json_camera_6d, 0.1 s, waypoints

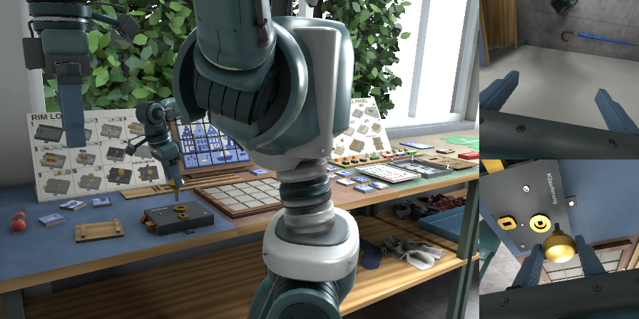R -185 61 1122, 25 88 40, -53 -22 82, 46. L -218 -40 513, -1 97 25, 43 23 -87, 110. Base. Camera 452, 2 -97 -25
{"right": {"position": [-0.185, 0.061, 1.122], "rotation": [-0.814, 0.410, -0.412, -0.527, -0.222, 0.821], "gripper": 0.046}, "left": {"position": [-0.218, -0.040, 0.513], "rotation": [0.901, -0.102, 0.422, 0.434, 0.230, -0.871], "gripper": 0.110}, "base": [0.000, 0.000, 0.000]}

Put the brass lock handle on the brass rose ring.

{"right": {"position": [-0.171, 0.071, 1.102], "rotation": [-0.813, 0.416, -0.407, -0.524, -0.221, 0.822], "gripper": 0.036}, "left": {"position": [-0.218, -0.039, 0.513], "rotation": [0.901, -0.102, 0.422, 0.434, 0.230, -0.871], "gripper": 0.110}, "base": [0.000, 0.000, 0.001]}
